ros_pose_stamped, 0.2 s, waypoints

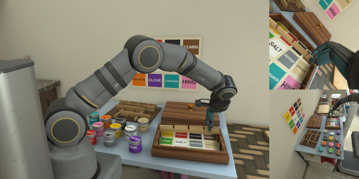R 438 -369 70, -9 3 -100, 99 10 -8, 0, tips 13 32 104, 18 45 104, 4 45 102. Base. Camera -365 -323 478, 91 29 -30, 29 -95 -3
pose: {position: {x: 0.4383, y: -0.3687, z: 0.0699}, orientation: {x: -0.670, y: -0.741, z: 0.016, w: 0.043}}
gripper: {position: 0.0000}
thumb: {thumb_x: 0.0125, thumb_y: 0.0325, thumb_z: 0.1042}
index: {index_x: 0.0178, index_y: 0.0453, index_z: 0.1037}
middle: {middle_x: 0.0037, middle_y: 0.0449, middle_z: 0.1020}
base: {forward: 0.0000, left: 0.0000, turn_left: 0.000}

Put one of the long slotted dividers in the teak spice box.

pose: {position: {x: 0.4384, y: -0.3685, z: 0.0651}, orientation: {x: -0.669, y: -0.741, z: 0.006, w: 0.052}}
thumb: {thumb_x: 0.0131, thumb_y: 0.0463, thumb_z: 0.0987}
index: {index_x: 0.0172, index_y: 0.0386, index_z: 0.1009}
middle: {middle_x: 0.0042, middle_y: 0.0400, middle_z: 0.1000}
base: {forward: 0.0001, left: 0.0000, turn_left: 0.000}
